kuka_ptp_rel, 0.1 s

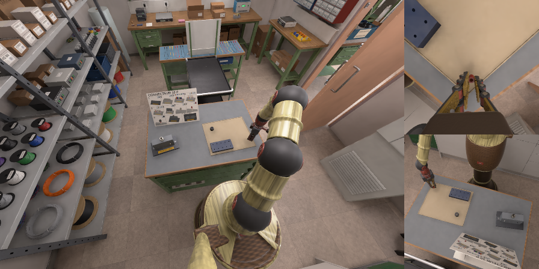R joints 36 39 35 78 0 29 -84, 523 -352 57, -1 1 -100, 74 -67 -1, 13. Torso joints 411. Base. Camera 47 169 1029, 52 -11 -85, -22 -98 0

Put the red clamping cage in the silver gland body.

PTP_REL {A1 -2.10, A2 -1.48, A3 0.49, A4 1.50, A5 0.06, A6 -0.37, A7 -2.52}
GRIP(7.5)
